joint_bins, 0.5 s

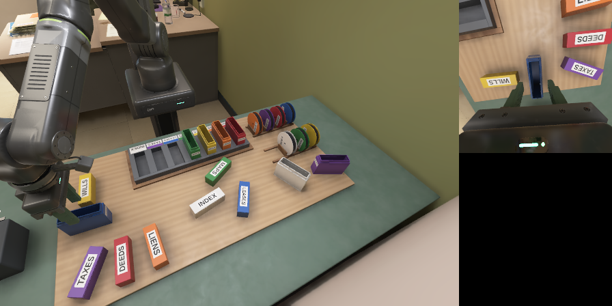R joints 24 55 65 0 61 -111, 591 -313 104, 0 0 -100, 100 -6 0, 50. Torso joints 459. Base. Camera 942 -89 575, -59 31 -75, 42 91 4

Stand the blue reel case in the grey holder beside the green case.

128 139 131 129 113 128 67 128 128 128 128
